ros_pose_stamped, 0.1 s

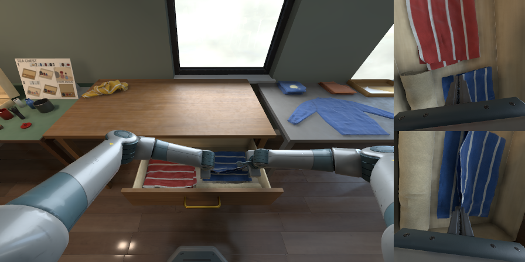R 595 -284 649, 35 0 -94, 94 0 35, 3. L 587 -41 650, 35 1 -94, 94 0 35, 3. Base. Head 0 45. Camera 137 -2 1433, 70 0 -71, 0 -100 0
right_pose: {position: {x: 0.5949, y: -0.2843, z: 0.6492}, orientation: {x: 0.696, y: 0.695, z: 0.128, w: 0.124}}
right_gripper: {position: 0.0027}
left_pose: {position: {x: 0.5874, y: -0.0409, z: 0.6499}, orientation: {x: 0.695, y: 0.696, z: 0.129, w: 0.124}}
left_gripper: {position: 0.0031}
base: {forward: 0.0000, left: 0.0000, turn_left: 0.000}
head: {pan: 0.001, tilt: 0.787}

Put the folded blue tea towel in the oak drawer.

right_pose: {position: {x: 0.5888, y: -0.2839, z: 0.6410}, orientation: {x: 0.696, y: 0.696, z: 0.123, w: 0.124}}
right_gripper: {position: 0.0002}
left_pose: {position: {x: 0.5803, y: -0.0415, z: 0.6409}, orientation: {x: 0.695, y: 0.697, z: 0.123, w: 0.124}}
left_gripper: {position: 0.0002}
head: {pan: 0.001, tilt: 0.784}
